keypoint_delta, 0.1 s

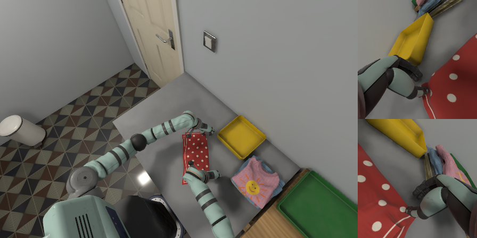R 75 964 157, 2 100 0, 99 -2 16, 28, tips 12 19 104, 18 60 105, 3 60 105. L 67 963 405, 6 100 0, -100 6 4, 23, tips 12 -22 105, 18 -57 105, 3 -57 105. Base. Camera 983, -10 88 47, 99 11 0

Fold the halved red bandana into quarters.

R503500500497500499505500501t500500500i500500500m500500500 L501499500497500500505500500t500500500i500500500m500501500
